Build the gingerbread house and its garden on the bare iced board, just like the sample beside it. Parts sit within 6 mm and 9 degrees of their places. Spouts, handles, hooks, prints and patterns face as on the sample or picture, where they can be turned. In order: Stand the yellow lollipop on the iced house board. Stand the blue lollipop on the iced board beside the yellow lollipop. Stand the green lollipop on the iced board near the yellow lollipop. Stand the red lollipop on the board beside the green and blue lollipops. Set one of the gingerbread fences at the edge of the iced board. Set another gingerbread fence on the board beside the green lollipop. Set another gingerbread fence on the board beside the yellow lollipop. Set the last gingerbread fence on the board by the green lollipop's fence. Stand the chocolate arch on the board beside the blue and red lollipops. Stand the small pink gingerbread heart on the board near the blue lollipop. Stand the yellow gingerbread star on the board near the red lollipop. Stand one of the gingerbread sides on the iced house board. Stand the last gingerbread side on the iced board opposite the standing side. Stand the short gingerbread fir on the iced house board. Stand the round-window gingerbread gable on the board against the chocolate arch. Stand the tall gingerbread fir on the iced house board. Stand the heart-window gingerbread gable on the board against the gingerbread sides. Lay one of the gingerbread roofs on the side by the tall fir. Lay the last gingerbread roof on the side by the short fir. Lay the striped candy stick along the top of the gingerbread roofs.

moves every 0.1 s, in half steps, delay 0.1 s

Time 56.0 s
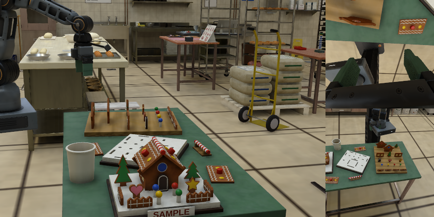C514 R418568673499600500544501410094e339492692

hold
R502506518
R504514546
R505522576
R508526594500502500500
R509528602
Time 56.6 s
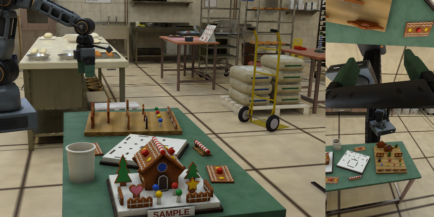C514 R419571684499600500544500410094e339492694

R509530606
R509532606
R509532604
R509530604502502500500
R509530606
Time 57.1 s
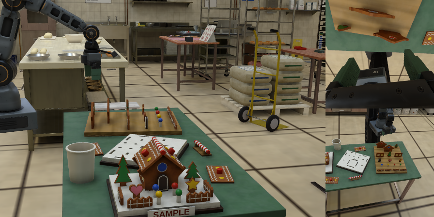C514 R421579711499600499543500410094e344493698

R507530606
R509530606502502498500
R509530606
R509530606
R508528594
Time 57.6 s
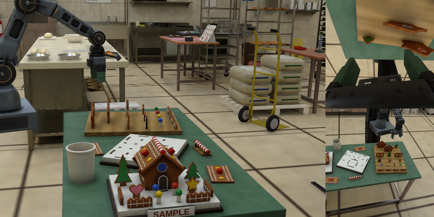C514 R423587739500600500541500409094e353497707

R507522576
R506514548
R502506520
hold
hold
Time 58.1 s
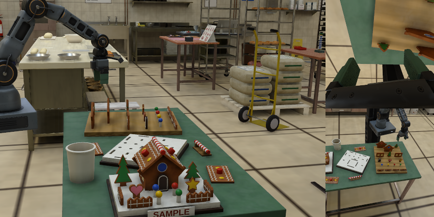C514 R424591753500600500541500409094e359501715

hold
B498500496
R500500500 B493500485
B487500469
R500498498500502500500 B480501453
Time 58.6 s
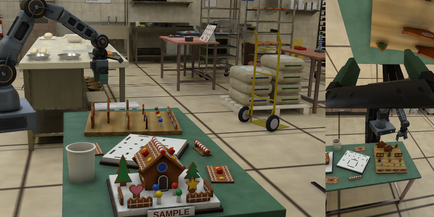C514 R424591749500600500539500408094e358501714

B474501441
R499500496 B470502433
R500500498 B468502428
B467502424
B467502426
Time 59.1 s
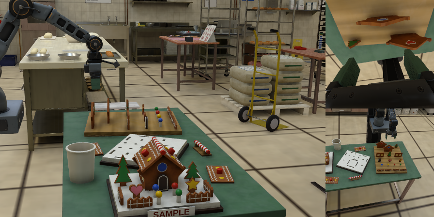C514 R421591716500600500516500401094e350501699

B469502430
B472502438
B477501449
B483501463
B490501478
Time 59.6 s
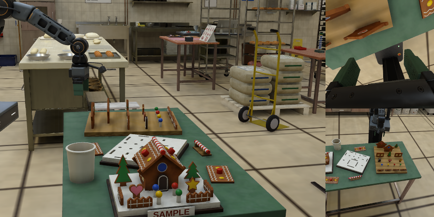C514 R411591686500600500493500400094e337501684

R501500502
R501500504 B507500500
B518500503
B530501503
R503502498 B541501503
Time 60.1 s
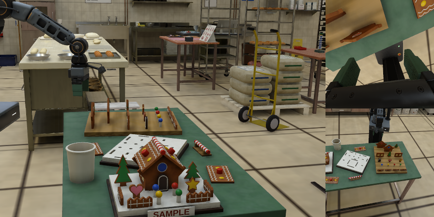C514 R414591684500600500491500400094e337501682

B550500501
B557500500
B563500503
B567501505
B568501506
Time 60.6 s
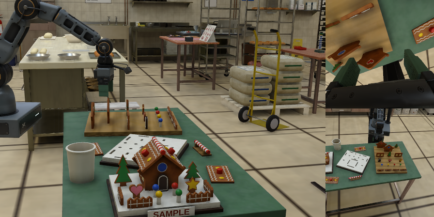C514 R442591684500600500492500400094e364501682

B568500505
B565500503
B561500504
B554500505
B546500504
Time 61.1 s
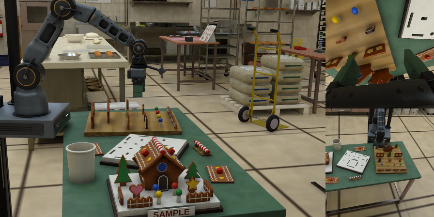C514 R477591685500600500494500400094e398501682

B536500503
B526500503
B514500501
hold
hold
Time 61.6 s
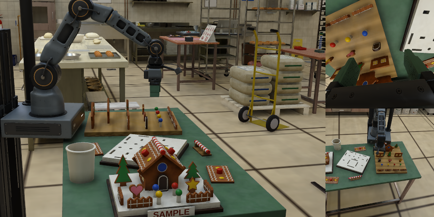C514 R491591686500600500495500400094e416501682

hold
hold
R505508525500500500460
R508516555500500500460
R514536578500500500460
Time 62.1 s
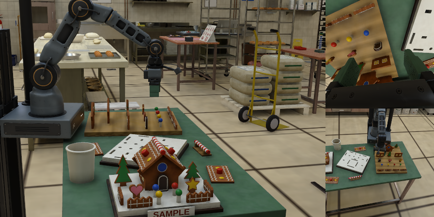C514 R491592689500600500495500400094e416501683

R515552586
R517560590
R515558587500502500460
R511556567502502499460
R507548543502500499461
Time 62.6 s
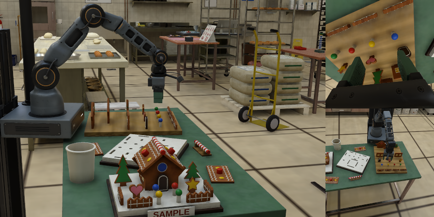C514 R495606711500600499494499400065e425509692

R504528521
R502510506
hold
hold
hold
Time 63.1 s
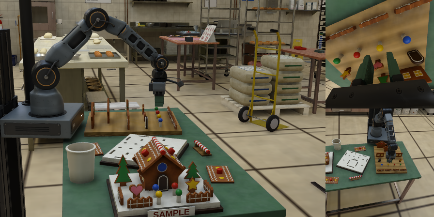C514 R496611715500600500494500400030e429512695

hold
R500528500
R498552501
R498544501
hold
hold
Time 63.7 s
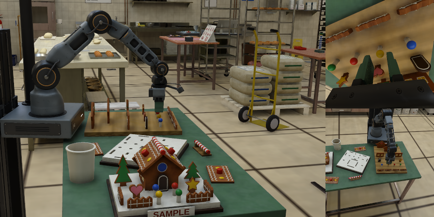C514 R496618715500600500494500400030e431515696

hold
R500512500500502500495
R499524498
R499538498
R500540500
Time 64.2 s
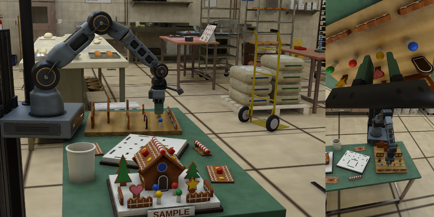C514 R495620715500600500493500400029e432516697

R500530500500500500495
R500518500
R500506500500500500495
R500502500
R500500500500500500495
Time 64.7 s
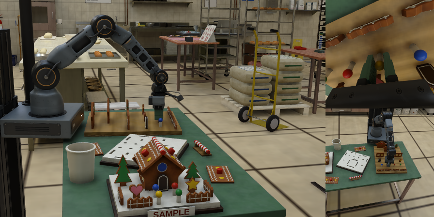C514 R495627715500600500493500400018e435520697

hold
R500500500500500500495
hold
R500496500
R501474497
R499448491
R496430476
R493428461
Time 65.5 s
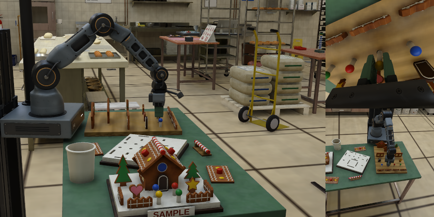C514 R495622715500600500493500400017e433517696

R492440441
R488454421
R488474402
R485490395
R478500392
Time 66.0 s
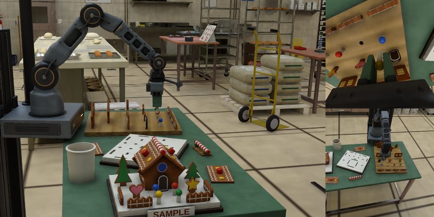C514 R493608698500600500493500400017e425508687

R471502392
R462502393
R457502396
R450502401498500501500
R446502401
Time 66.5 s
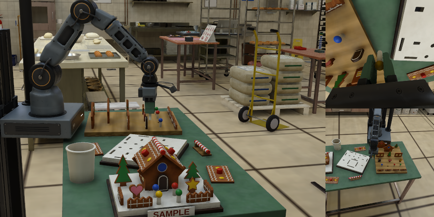C514 R484608670500600501493501400017e419504676

R441502405
R439504406
R437506410
R439514416
R454528439
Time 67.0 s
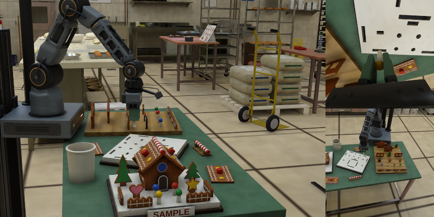C514 R469609645500600501494501400017e412500667

R473538463
R489528483
R497512495
hold
hold
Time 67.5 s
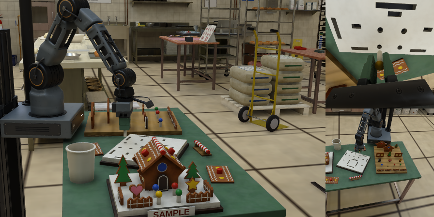C514 R462615636500600500494500400017e412502662

R501518502
R501532502
R500528500
hold
R498500501
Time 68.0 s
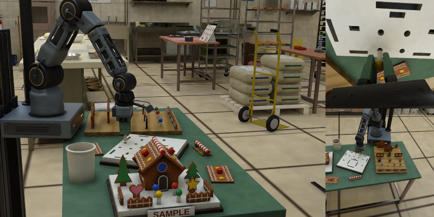C514 R462620636500600500494500400017e415503660

hold
hold
hold
R500502500
R502504499
R502508499
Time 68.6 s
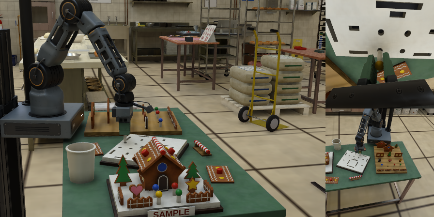C514 R462620636500600500493500400017e415503660

R500510500
R500514500
R500518500
R500518500
R500516500
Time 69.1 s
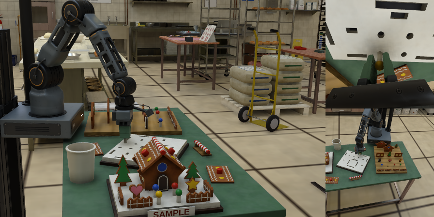C514 R462624636500600500493500400017e417505659

R500510500
hold
hold
R500502500500500500513
hold
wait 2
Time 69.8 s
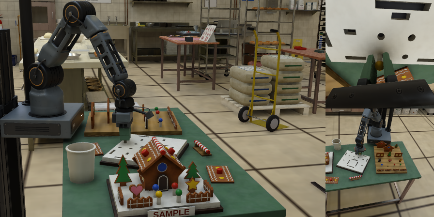C514 R462625636500600500494500400019e418506659

hold
hold
hold
hold
hold
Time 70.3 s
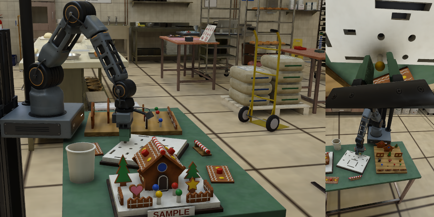C514 R462626636500600500493500400030e418506659

hold
hold
hold
R499472496
R497444488499498498500
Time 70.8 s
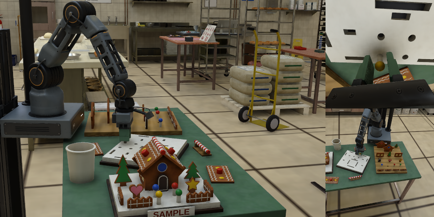C514 R462626636500600500493500400030e418506659

R493428476
R492428462501496497500
R490430446501494494500
R485434435500492493500
R484442426500492493500
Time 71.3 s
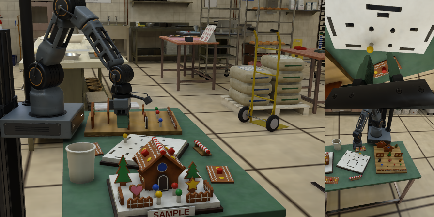C514 R461609628503600500496500400030e407500661

R483446417499492491500
R482452409499490491500
R479454404499490491500
R479458401501490490500
R480462398499488488500
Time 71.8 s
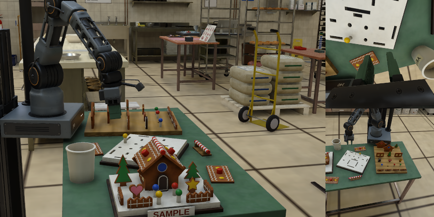C514 R456595606511599501505500400030e400498656

R479462396499488488500
R478462395501488490500
R478462395501488490500
R477462397502490489500
R478462399502490489500
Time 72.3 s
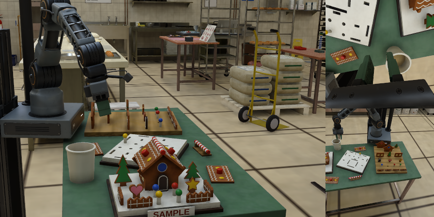C514 R450584579521598503516500401030e399503644

R480462398502488489500
R479464396501488490500
R478466399501490490500
R482480416501492490500
R489496437502494492500
